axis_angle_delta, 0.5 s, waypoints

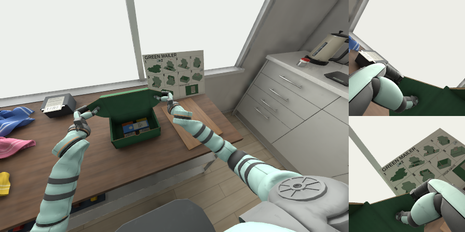R 634 -144 928, 68 72 -15, 73 -69 0, 5, tips 13 28 105, 17 47 106, 4 45 106. L 629 134 929, 70 -70 -14, -70 -71 0, 7, tips 13 -28 104, 17 -48 105, 4 -47 105. Base. Head -22 39. Camera 168 -33 1314, 59 -29 -75, -36 -93 7

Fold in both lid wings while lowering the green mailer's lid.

right position: -2.1 1.4 0.0; rotation: 0.01 -0.01 -1.00 22.5; gripper: 0.0; thumb: 0.1 1.3 -0.5; index: 0.0 -0.6 -0.3; middle: 0.0 -0.6 -0.3
left position: -2.1 -1.3 0.0; rotation: -0.01 0.00 1.00 22.6; gripper: 0.0; thumb: 0.1 -1.2 -0.4; index: 0.0 0.7 -0.3; middle: 0.0 0.3 -0.1
base: 0.1 -0.1 0.0
